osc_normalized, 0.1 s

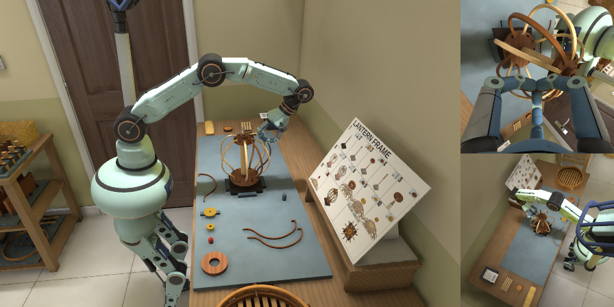R 489 -4 249, -61 6 -79, -67 48 56, 4, tips 0 -10 131, 7 2 131, -13 7 132. Base. Camera 310 -1094 851, 4 85 -52, 100 -7 -5

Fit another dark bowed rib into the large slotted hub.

[0.001, 0.006, -0.006, 0.000, 0.000, 0.000, 1.00, 0.000, 0.000, 0.000, 0.000, 0.000, 0.000, 0.000, 0.000, 0.000, 0.000, 0.000, 0.000]
